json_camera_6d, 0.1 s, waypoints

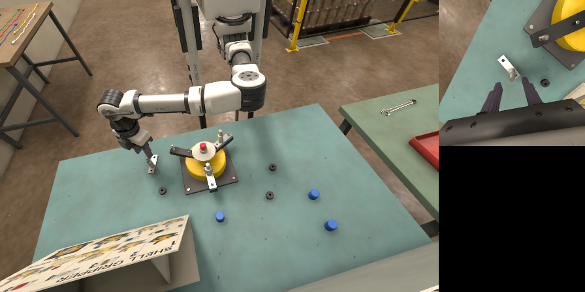R -271 23 708, 5 59 80, 90 32 -30, 42. Base. Camera 679, -5 -59 -81
{"arm": {"position": [-0.271, 0.023, 0.708], "rotation": [0.436, -0.739, 0.515, 0.899, 0.323, -0.297], "gripper": 0.042}, "base": [0.000, 0.000, 0.000]}

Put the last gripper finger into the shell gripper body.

{"arm": {"position": [-0.269, 0.040, 0.729], "rotation": [0.431, -0.741, 0.515, 0.900, 0.317, -0.298], "gripper": 0.042}, "base": [0.000, 0.000, 0.000]}
